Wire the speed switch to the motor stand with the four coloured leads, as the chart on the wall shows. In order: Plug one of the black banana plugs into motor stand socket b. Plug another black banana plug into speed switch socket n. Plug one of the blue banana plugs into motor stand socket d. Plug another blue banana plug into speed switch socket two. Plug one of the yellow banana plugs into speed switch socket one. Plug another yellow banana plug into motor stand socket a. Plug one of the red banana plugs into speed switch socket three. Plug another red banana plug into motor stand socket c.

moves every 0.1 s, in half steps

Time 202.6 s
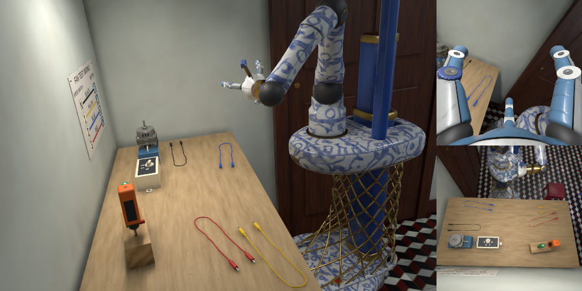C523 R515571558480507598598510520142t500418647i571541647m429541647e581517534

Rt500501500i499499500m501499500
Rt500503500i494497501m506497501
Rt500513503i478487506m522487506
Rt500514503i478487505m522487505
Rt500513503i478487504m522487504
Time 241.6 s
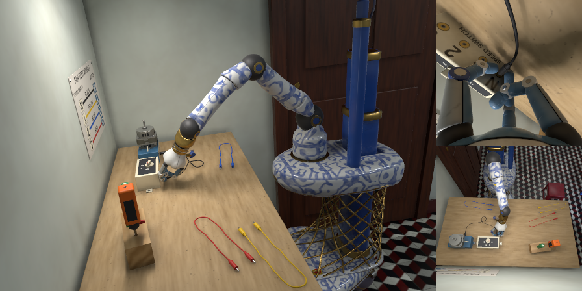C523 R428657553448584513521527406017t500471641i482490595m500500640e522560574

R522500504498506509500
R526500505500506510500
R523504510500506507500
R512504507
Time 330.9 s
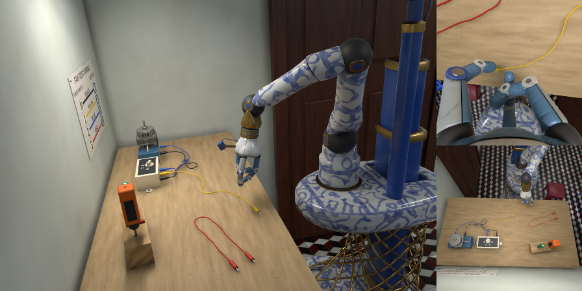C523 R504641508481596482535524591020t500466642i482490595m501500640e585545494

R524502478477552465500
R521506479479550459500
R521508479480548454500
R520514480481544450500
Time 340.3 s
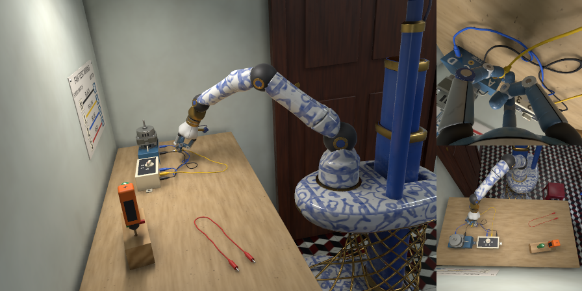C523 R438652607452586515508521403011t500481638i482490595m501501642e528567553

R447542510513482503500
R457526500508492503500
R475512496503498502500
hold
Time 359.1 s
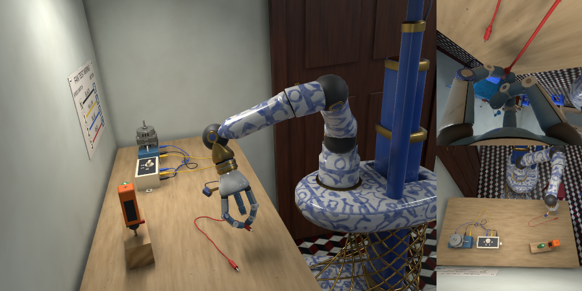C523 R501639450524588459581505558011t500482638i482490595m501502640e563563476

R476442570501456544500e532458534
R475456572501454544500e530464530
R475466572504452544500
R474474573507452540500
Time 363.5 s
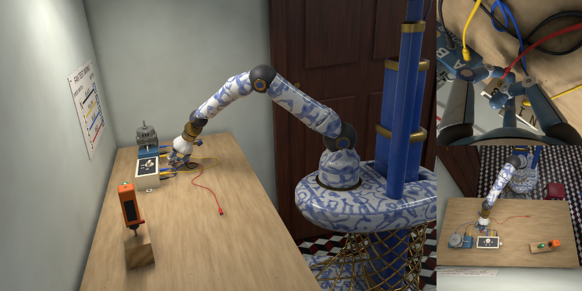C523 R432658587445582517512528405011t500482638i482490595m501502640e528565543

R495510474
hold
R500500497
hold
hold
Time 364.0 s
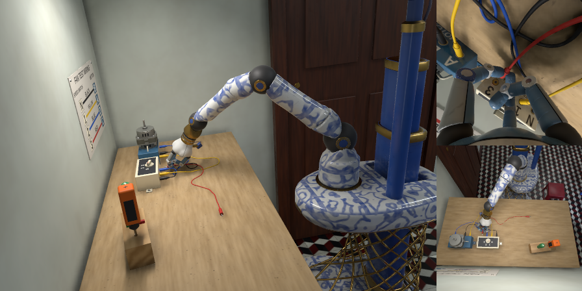C523 R432659585445582517512527405011t500482638i482490595m501502640e527565541

hold
R494492498500502500500
R487486497501504498500
R482488497501504498500
R481494495
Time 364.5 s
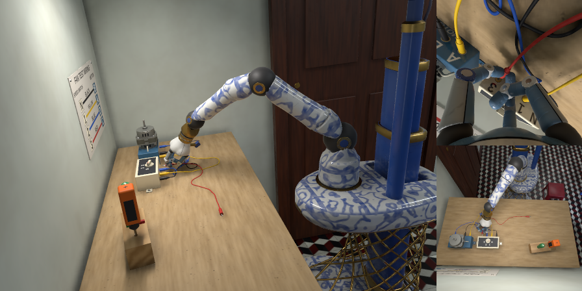C523 R429657584446582518510528404011t500482638i482490595m501502640e526566539

R484498498
R487498497
R487498497500500503500
R485500496
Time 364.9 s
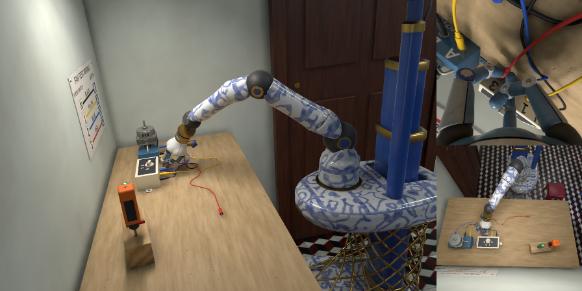C523 R426657584446582518510528404011t500482638i482490595m501502640e524568538

R482500497500500503500
R481502495
hold
R492500497
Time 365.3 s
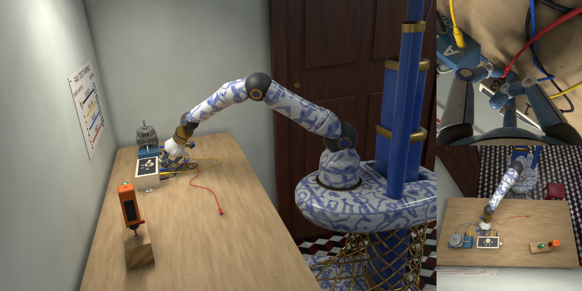C523 R424657584445582519509528404013t500481638i482490595m504501638e523570538

hold
hold
Rt500492501m498501502
Rt500481503m495500504
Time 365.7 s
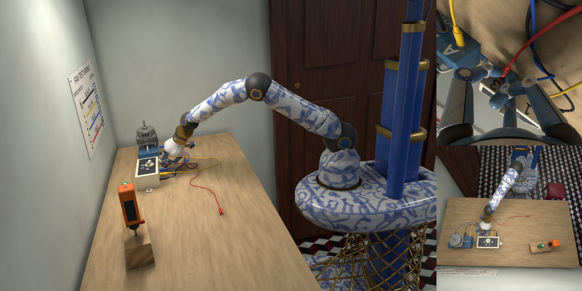C523 R424657583445581519509528404015t500478638i482490595m504501638e523570538

Rt500484500m491500506
Rt500489500
Rt500501501m498499501
Rt500505502m501499498
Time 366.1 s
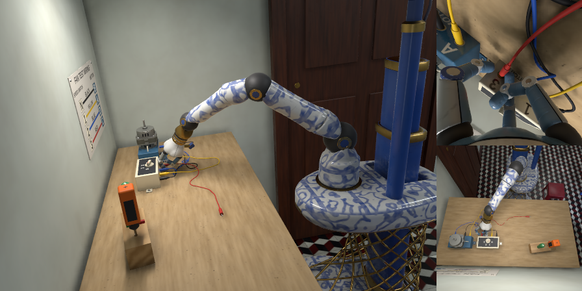C523 R423657583445581518510528405021t500465640i482490595m499501642e523570538

Rm503498496
Rt500503501m504497494
Rm504497494
Rm504498496
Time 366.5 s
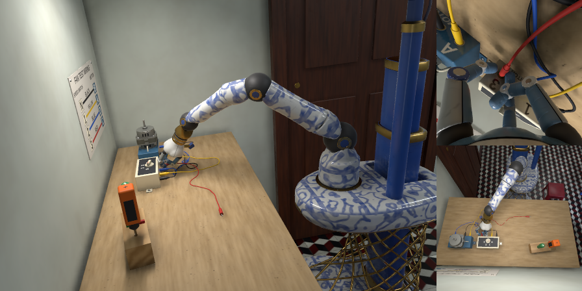C523 R423657583445581518510528404020t500469641i482490595m503500636e523570538

Rm502499499
Rm500499503
Rm498499504
R512498501500496500500m497498504
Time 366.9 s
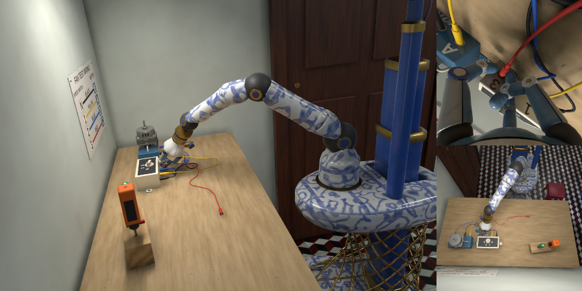C523 R424657583445581518510528405020t500469641i482490595m504500639e523570538

R523500503500492500500m494499505
R529500505499492502500m494499504
R524502508m496500501
R514502505500498500500m500500497
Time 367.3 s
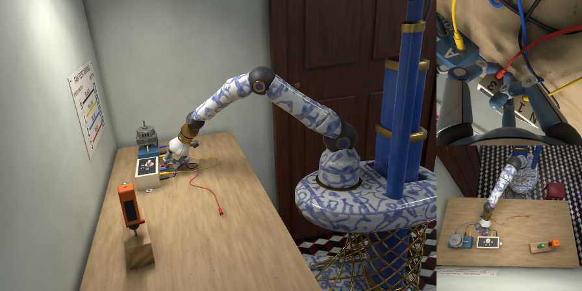C523 R429657584444581516514528405020t500469641i482490595m497500644e527566542

Rm503502495
Rm506502494
Rm505501496
Rt500489501m501498500
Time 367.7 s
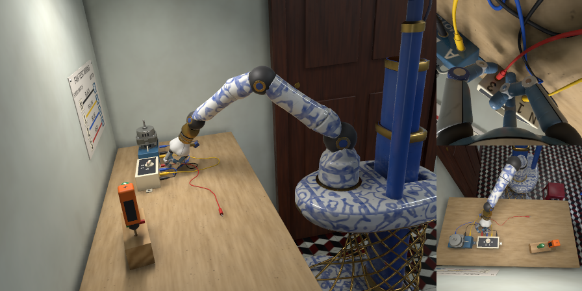C523 R429657584444581516514528405020t500469642i482490595m502502637e527566542

Rt500509499m499498502
Rt500520499
Rt500520499m499499501
Rt500515499
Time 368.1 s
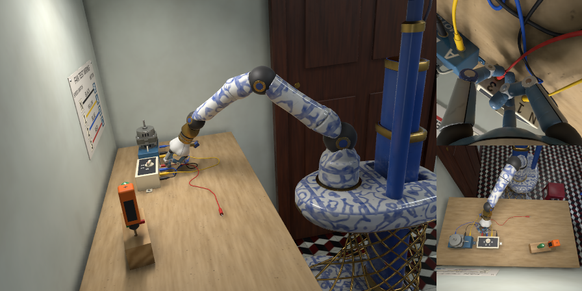C523 R429657584444581516514528405010t500483642i482490595m501501640e527566542

Rt500516495
Rt500523488m499496500
Rt500525486m499493499
Rm499487497
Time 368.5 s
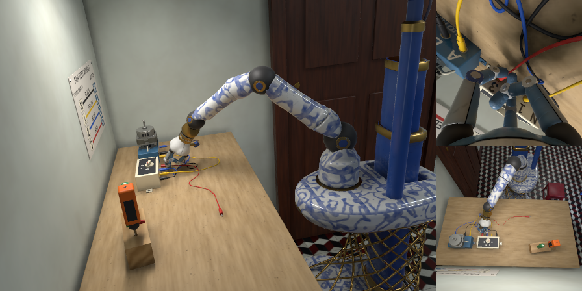C523 R429657585444581516513528405008t500490643i482490595m501506641e527566542

Rt500521487m500482495
Rt500518489m502481493
hold
hold
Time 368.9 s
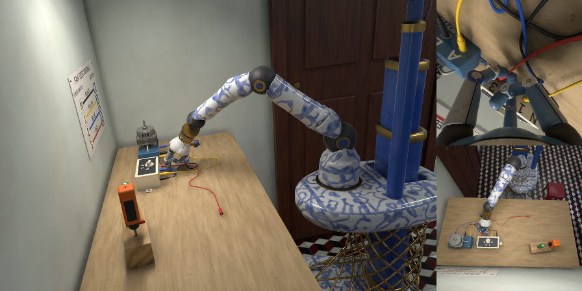C523 R429657585444581516513528405008t500489644i482490595m501505642e527566542

R498498499
R496492502
hold
R494496498
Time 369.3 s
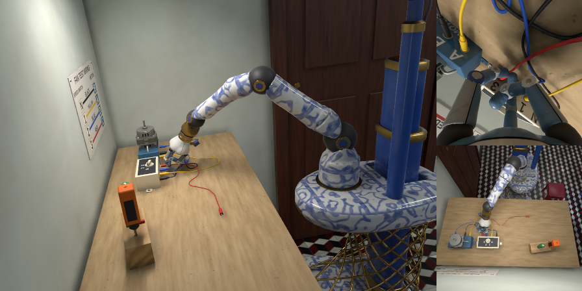C523 R429656585444581516514528405008t500490643i482490595m501506642e527566542

R492498497
R491498495
R488498496
hold
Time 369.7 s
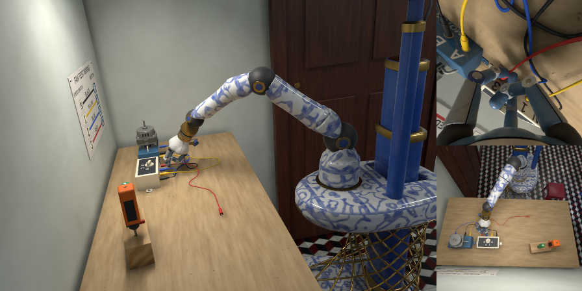C523 R428656586444581516514528405008t500491643i482490595m503506641e526566542

R489500494
hold
hold
hold
R490500493
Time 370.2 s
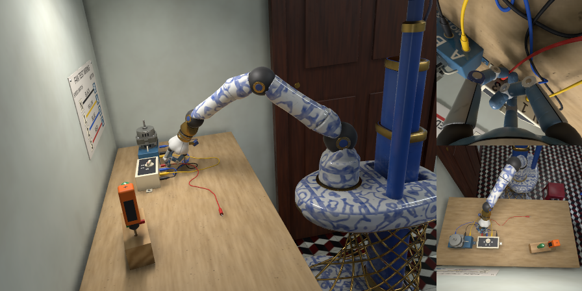C523 R428656586444581516513528405008t500491643i482490595m503506641e526567542

R488500493
R486500492
R485500491
R485500491
